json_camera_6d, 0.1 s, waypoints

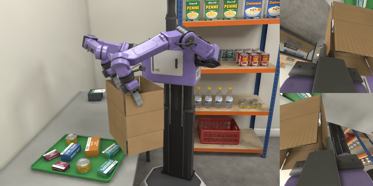R -123 -42 1359, 36 82 44, -40 -29 87, 7. L -6 42 1114, 37 81 45, -40 -30 87, 7. Base. Camera 777, -4 -94 -35
{"right": {"position": [-0.123, -0.042, 1.359], "rotation": [-0.843, 0.490, -0.222, -0.399, -0.294, 0.869], "gripper": 0.007}, "left": {"position": [-0.006, 0.042, 1.114], "rotation": [-0.841, 0.499, -0.211, -0.397, -0.303, 0.866], "gripper": 0.007}, "base": [0.000, 0.000, 0.000]}

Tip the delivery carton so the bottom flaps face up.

{"right": {"position": [-0.123, -0.042, 1.360], "rotation": [-0.838, 0.505, -0.208, -0.398, -0.305, 0.866], "gripper": 0.000}, "left": {"position": [-0.007, 0.043, 1.114], "rotation": [-0.847, 0.483, -0.221, -0.397, -0.300, 0.867], "gripper": 0.000}, "base": [0.000, 0.000, 0.009]}
